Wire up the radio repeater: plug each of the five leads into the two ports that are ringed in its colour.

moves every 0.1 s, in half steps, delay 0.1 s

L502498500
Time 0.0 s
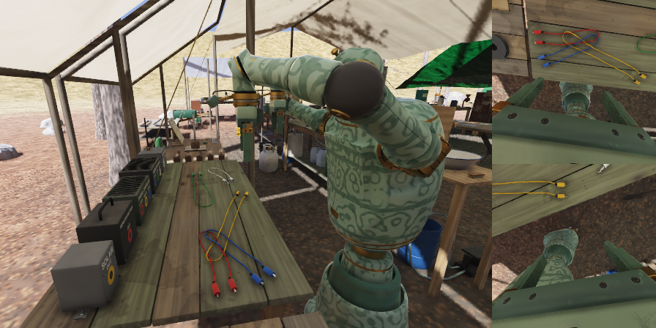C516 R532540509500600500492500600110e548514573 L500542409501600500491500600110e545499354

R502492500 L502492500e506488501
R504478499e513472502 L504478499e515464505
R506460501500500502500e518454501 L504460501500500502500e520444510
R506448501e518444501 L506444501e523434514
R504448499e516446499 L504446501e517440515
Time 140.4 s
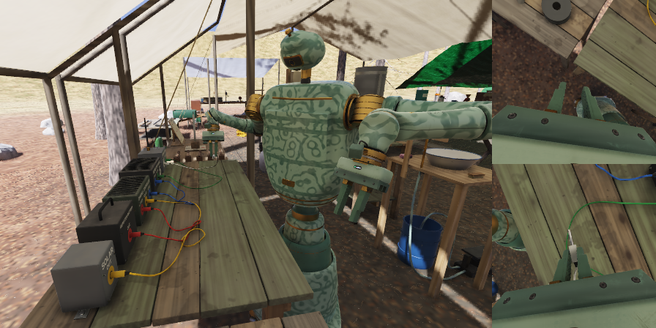C516 R454580553500592461400500501012e517551604 L557570375466592479447500585030e648515388

R420496521500562500500e469506498
R421500523500562502500e468510494
R421504523502562502500e466508494
R421510525502562500500e464506494
R423516524500562500500
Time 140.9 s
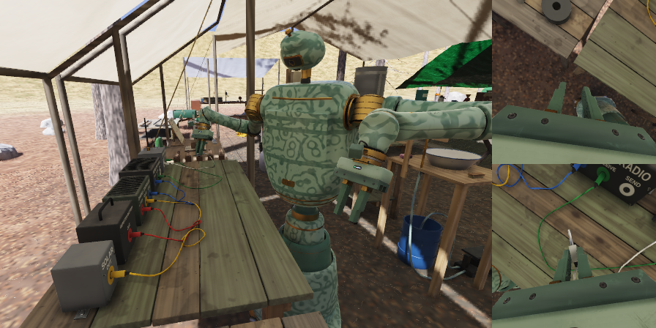C516 R431579559478592468418501558012e507551603 L557570375466592479447500585030e648515388

R421522525500562502500
R421526525502564502500
R425532526502562500500
R427536526500560500500e456510484
R443532521500546502500
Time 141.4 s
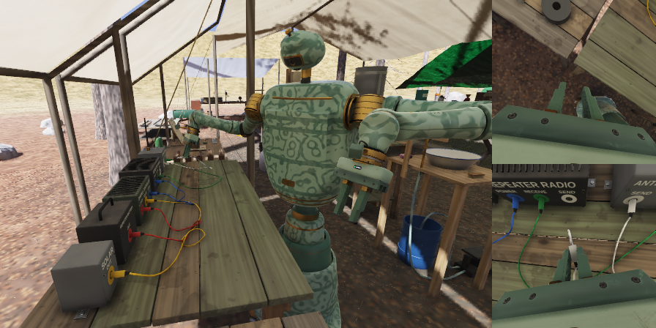C516 R413584565465592483456501590012e498551602 L557570375467592479447500585030e648515388

R462524513502532502500
R483512507502516500500
R494504503500506500500
hold
R502500500
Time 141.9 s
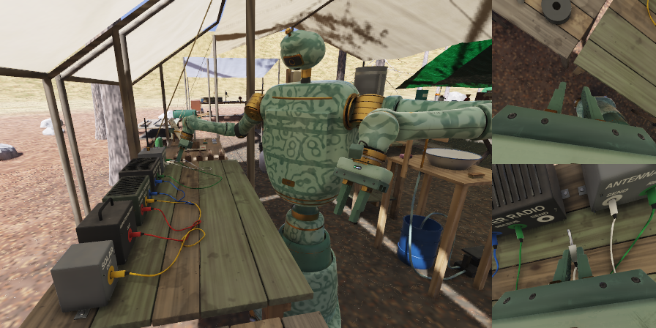C516 R404589568462592492480500598012e492553600 L557570375467592479447500585030e648515388

hold
hold
hold
R496514480
R490530459
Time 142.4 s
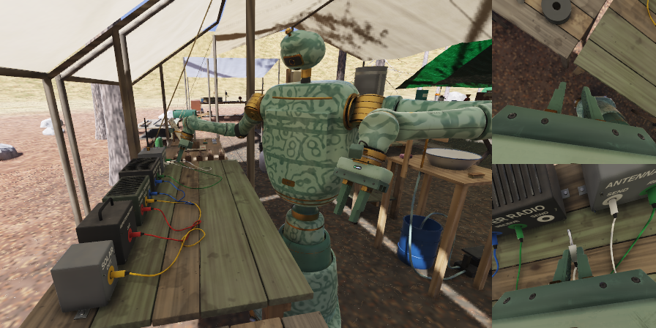C516 R404590567462592492480500598012e491553599 L557570375466592479447500585030e648515388

R486540444
R483540442500502502500
R479532451
R475520466
R478510482
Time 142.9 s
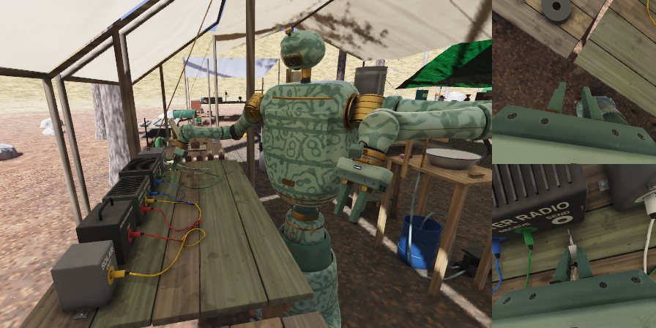C516 R399599555461592493481499598012e485554596 L557570375467592479447500585030e648515388

R486502492
hold
hold
R500500500
hold
hold
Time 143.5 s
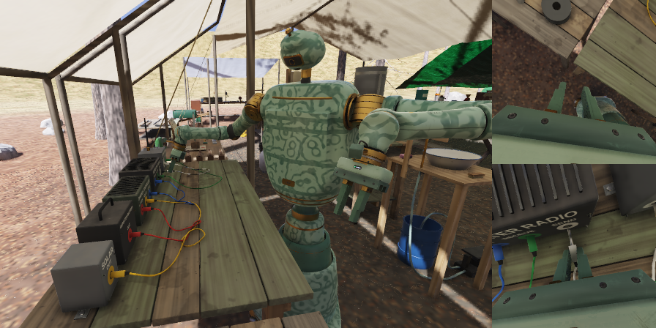C516 R396600553461592493481499598012e481554594 L557570375467592479447500585030e648515388

hold
R498498500
R494500499498500498500
R491500498
R489500496
R489498498
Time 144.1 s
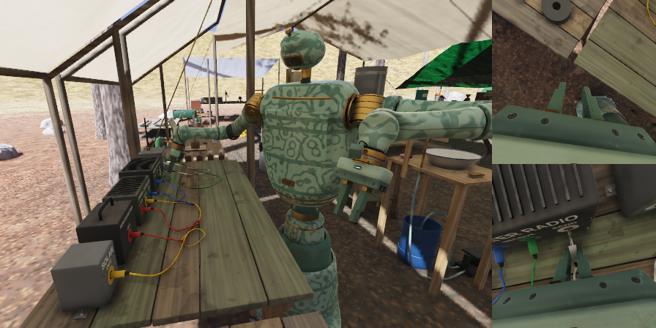C516 R395600553461592492481501598012e480554594 L557570375467592479447500585030e648515388

R489498498
R489500498
R489500498
R489500498
R489500496
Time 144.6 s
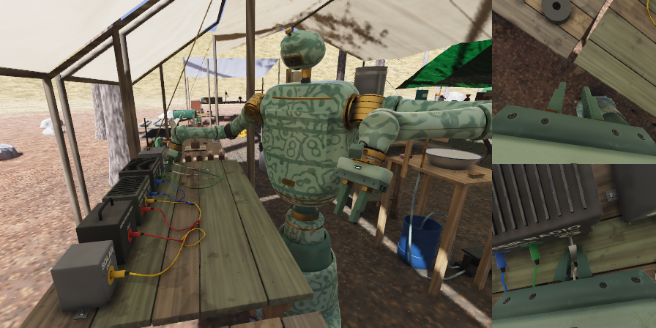C516 R392599552461592492481500598012e478553593 L557570375466592479447500585030e648515388

R487500496
R485500497
R485500497
R485500497
R483502497
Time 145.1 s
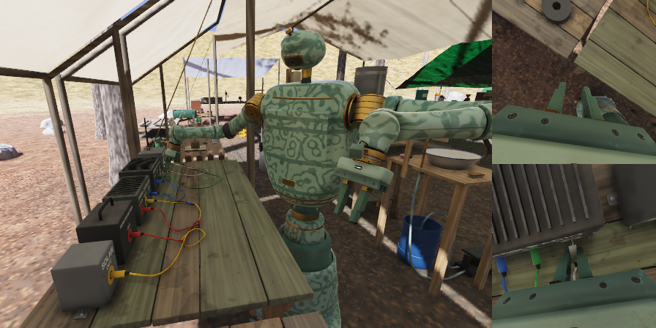C516 R390599552462592492481500598012e475552592 L558570375466592479447500585030e648515388

R481502495
R479502494
R479502494
R479502494
R479502494
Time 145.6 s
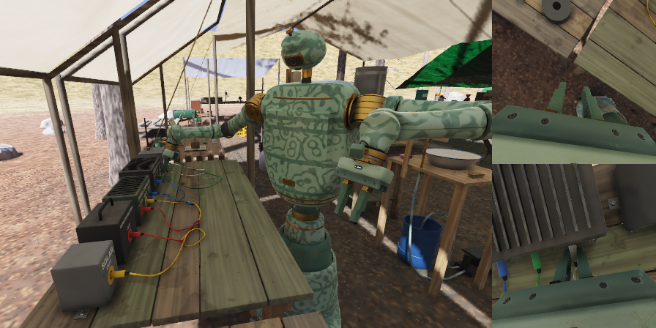C516 R388599552462592493481500598012e473551591 L558570375466592479447500585030e648515388

R479502494
hold
hold
hold
R489500496
R496500499
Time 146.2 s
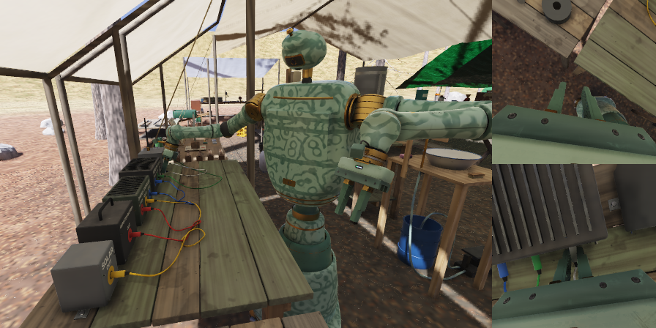C516 R388599552463592493481500598012e472550591 L558570375466592479447500585030e648515388

R500498500
R502498502
hold
R502496500
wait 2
R502498502500500500500 B500500500
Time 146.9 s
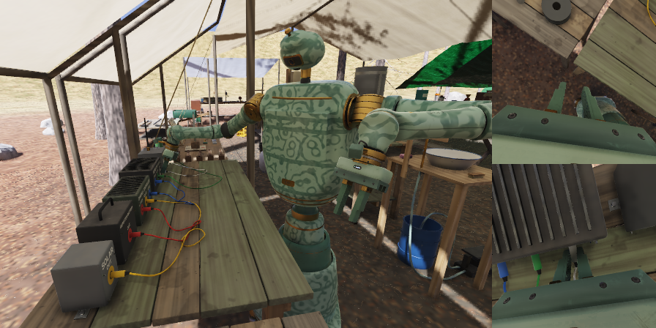C516 R388599552461592492481500598012e473551591 L557570375467592479447500585030e648515388

R502498502
hold
hold
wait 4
R500498500500500500518
hold
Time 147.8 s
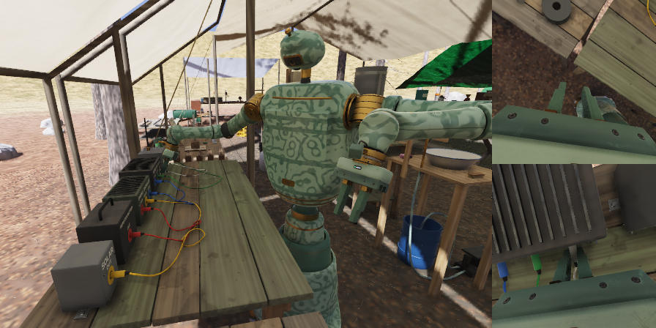C516 R388599552462592492481500598029e473551591 L557570375467592479447500585030e648515388

hold
hold
R504494501
R515472505500500502500
R530448509
R554426515
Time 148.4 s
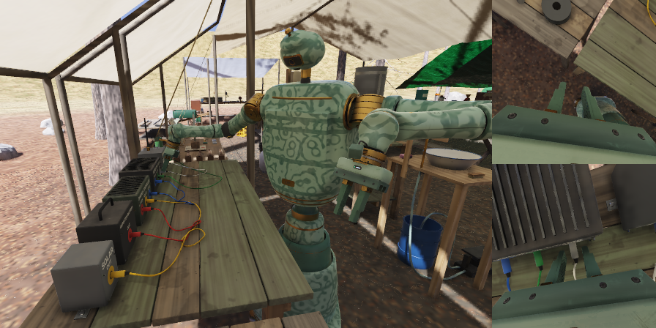C516 R390596552461592492481500598030e474551592 L557570375467592479447500585030e648515388

R575416519500502500521
R596422523
R606434525502500500529
R610440524
R604446523502500498506e576492527
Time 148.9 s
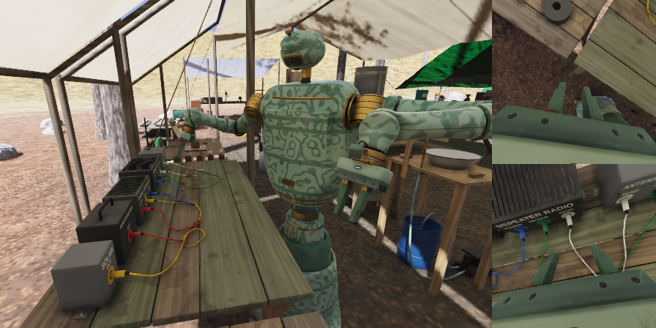C516 R415575557460591492481500598064e493549602 L557570375467592479447500585030e648515388

R583458517
R555472512
R527488505
hold
R500500500
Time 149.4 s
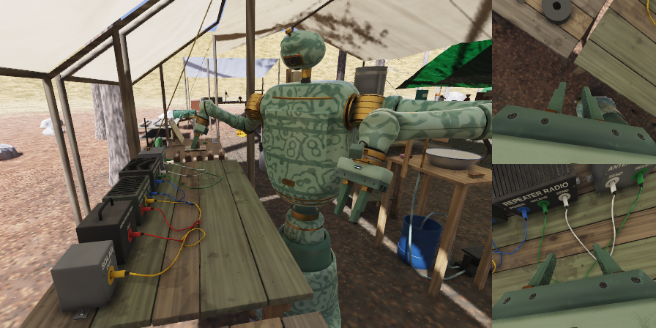C516 R428569560461592492481500598070e503547605 L557570375467592479447500585030e648515388

hold
hold
hold
hold
hold
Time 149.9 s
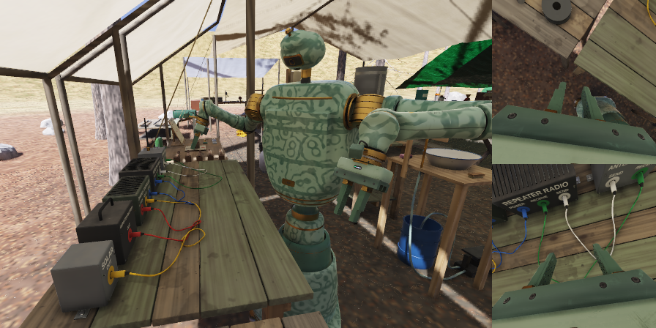C516 R427569560461592492481500598070e503547605 L557570375467592479447500585030e648515388

hold
hold
hold
hold
hold
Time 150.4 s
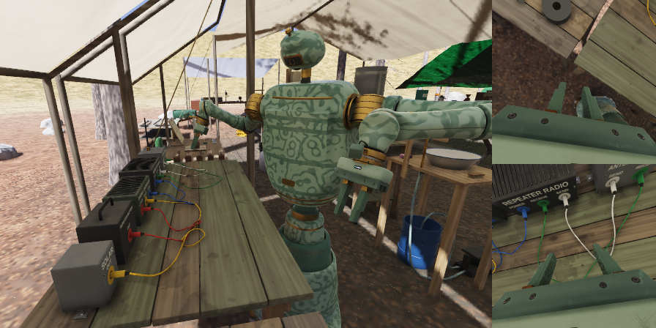C516 R427569560461592492481500598070e503547605 L557570375467592479447500585030e648515388

done
